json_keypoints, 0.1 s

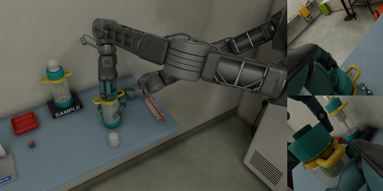R 629 311 70, 7 93 -35, 100 -7 1, 47, tips 15 13 124, 21 73 125, 4 77 125, -12 80 121. L 627 301 165, -1 2 -100, 50 -86 -2, 55, tips 15 -5 124, 24 -74 125, 5 -76 125, -10 -41 58. Base. Camera 231 874 727, 31 -70 -65, -92 -40 0
{"right": {"points": [621.0, 198.9, 112.2, 595.5, 313.2, 69.8, 662.5, 308.6, 70.2], "thumb": [14.5, 12.5, 123.6], "index": [21.2, 72.7, 124.8], "middle": [4.1, 76.6, 125.1], "ring": [-12.4, 80.5, 121.5]}, "left": {"points": [627.5, 298.8, 285.4, 645.4, 268.9, 164.7, 608.0, 333.3, 166.2], "thumb": [14.9, -5.0, 124.3], "index": [23.7, -73.6, 125.4], "middle": [5.3, -75.6, 125.2], "ring": [-10.0, -41.2, 58.3]}, "base": [0.0, 0.0, 0.000]}

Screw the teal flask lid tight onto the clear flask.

{"right": {"points": [621.0, 199.3, 112.4, 602.9, 313.1, 69.9, 654.8, 309.5, 70.1], "thumb": [16.5, 41.4, 118.7], "index": [20.1, 56.4, 120.8], "middle": [4.2, 66.3, 122.3], "ring": [-11.9, 74.6, 120.4]}, "left": {"points": [628.2, 301.0, 284.4, 635.1, 274.0, 164.0, 619.2, 331.4, 164.9], "thumb": [16.1, -36.9, 120.2], "index": [21.9, -58.0, 122.1], "middle": [5.3, -59.9, 120.3], "ring": [-10.0, -41.6, 56.3]}, "base": [-0.1, 0.1, 0.000]}
